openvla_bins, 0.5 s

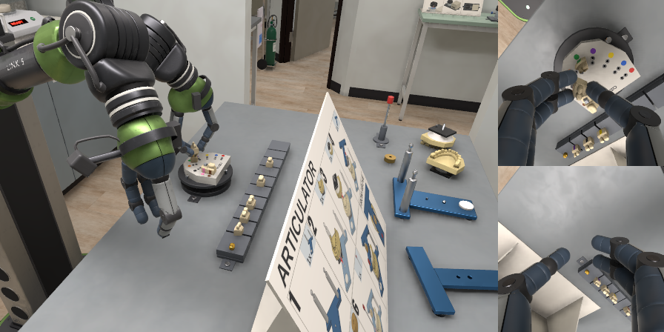R -126 71 503, -3 84 55, -62 -44 64, 23, tips 0 -21 146, 12 20 147, -12 20 146. L -117 -44 797, -1 84 55, 90 -23 37, 9, tips 0 13 145, 12 -13 147, -12 -14 147. Base. Camera 500, 2 -84 -54

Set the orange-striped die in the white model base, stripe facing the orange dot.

128 128 128 128 128 128 47 128 128 128 128 128 128 128 128 128 128 129 129 127 124 129 0 128 128 128 128 128 128 128 128 128 128 128 128
